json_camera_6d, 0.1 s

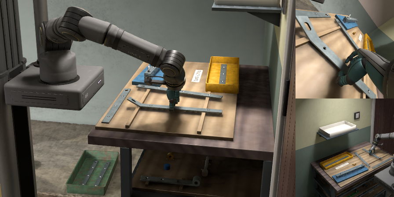R 83 35 1622, 0 94 35, 21 -34 92, 19, tips 14 18 91, 14 61 91, 5 37 62. Base. Camera 622, 0 -94 -35
{"arm": {"position": [0.083, 0.035, 1.622], "rotation": [-0.977, -0.076, 0.197, 0.211, -0.341, 0.916], "gripper": 0.019, "thumb": [0.014, 0.018, 0.091], "index": [0.014, 0.061, 0.091], "middle": [0.005, 0.037, 0.062]}, "base": [0.000, 0.000, 0.000]}

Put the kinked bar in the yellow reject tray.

{"arm": {"position": [0.083, 0.035, 1.622], "rotation": [-0.977, -0.075, 0.197, 0.211, -0.342, 0.916], "gripper": 0.011, "thumb": [0.015, 0.023, 0.091], "index": [0.015, 0.056, 0.092], "middle": [0.005, 0.036, 0.063]}, "base": [0.000, 0.000, 0.000]}
